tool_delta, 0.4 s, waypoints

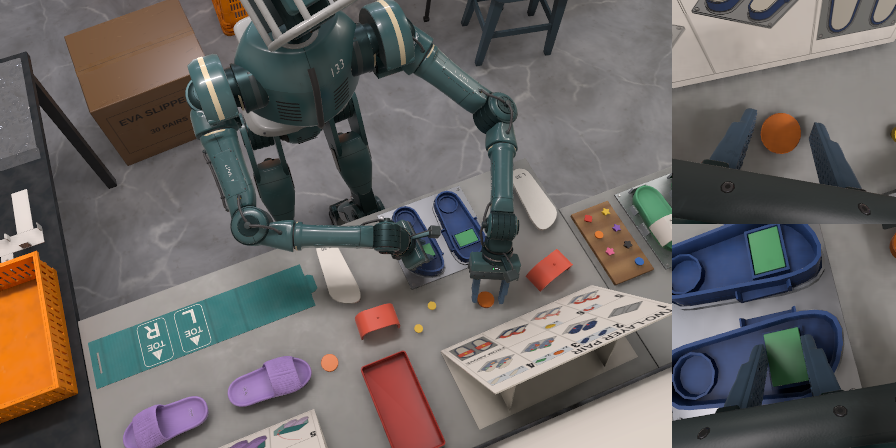R 169 1315 551, 49 85 20, 36 1 -93, 34. L 318 1334 433, -4 86 -52, -100 0 7, 53. Base. Camera 1364, -4 90 43, 100 4 0

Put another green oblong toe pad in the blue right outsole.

R496500507500500500496 L494500510500500499500 B500500500
